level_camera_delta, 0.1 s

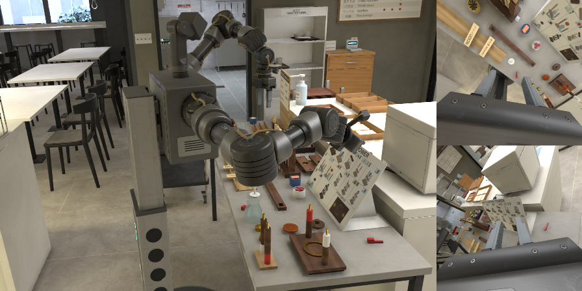R 413 443 1194, 54 47 70, 58 40 -71, 28. L 185 439 1710, 0 100 0, 55 0 -84, 56. Base. Camera 855, -1 35 94, 100 3 0

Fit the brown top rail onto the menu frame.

R514546506490506512500 L507550499500482500500 B500500500
